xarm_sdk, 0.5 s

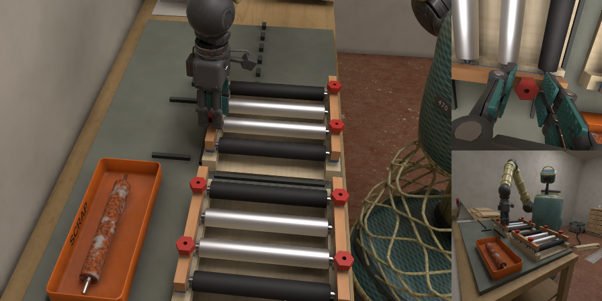R 715 -103 129, 0 1 -100, 58 82 1, 38. Base. Camera 977 692 814, -25 -68 -69, -94 34 0
arm.set_servo_cartesian([715.1, -102.8, 129.0, 179.6, -0.2, 144.8])
arm.set_gripper_position(288)
base.move(0.0, 0.0, 0.0)

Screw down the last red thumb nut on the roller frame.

arm.set_servo_cartesian([715.7, -103.3, 128.3, 179.8, -0.1, 207.8])
base.move(0.2, 0.0, 0.0)
